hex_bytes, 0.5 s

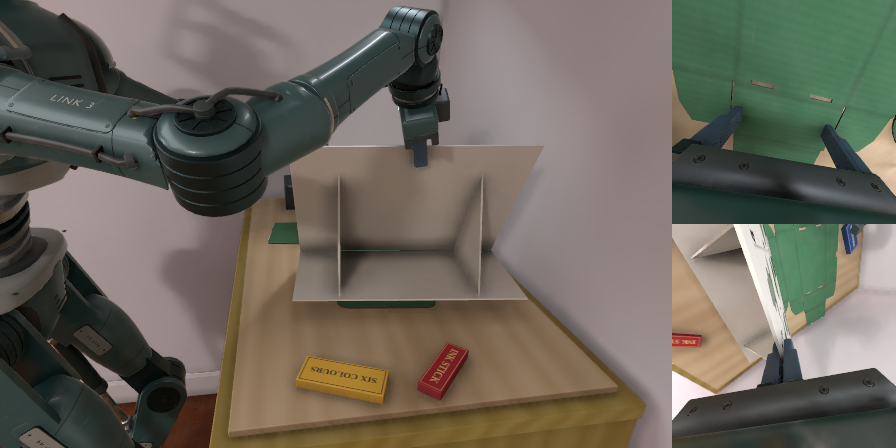R 135 167 674, 21 85 49, -1 -50 86, 2. L -53 430 1001, 1 100 0, 1 0 -100, 110. Base. Camera 1237, 0 39 92, 100 0 0

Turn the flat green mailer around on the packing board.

78465B72F8D45AFBF9FFF800800800800800800000800800800
